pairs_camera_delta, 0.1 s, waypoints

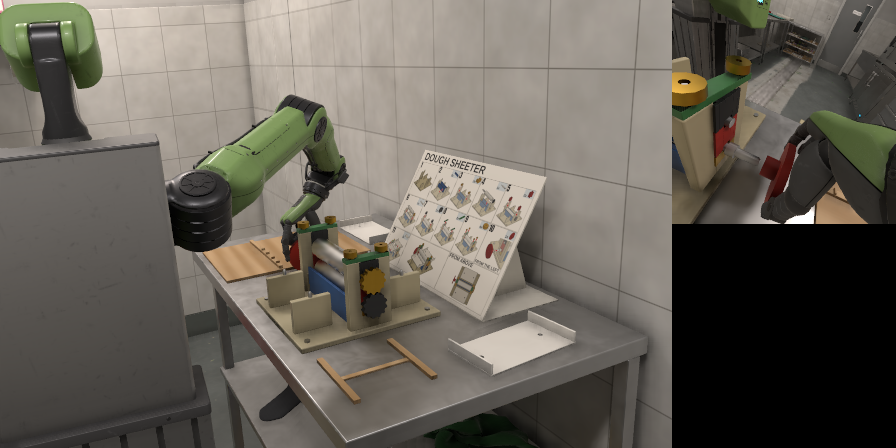R -75 67 1440, 17 98 6, -90 18 -39, 48, tips 16 4 125, 15 89 126, 6 46 63, -10 43 55. Base. Camera 533, -6 -96 -28

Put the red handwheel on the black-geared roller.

position x=+1 y=+0 z=-2 rotation rx=+0.0 ry=+0.4 rz=-0.3 grip=-16 thumb thumb_x=+1 thumb_y=+20 thumb_z=-1 index index_x=+1 index_y=-21 index_z=-1 middle middle_x=+0 middle_y=-1 middle_z=+1 ring ring_x=+0 ring_y=+0 ring_z=+0 | base forward=+0 left=+0 turn_left=+0.0
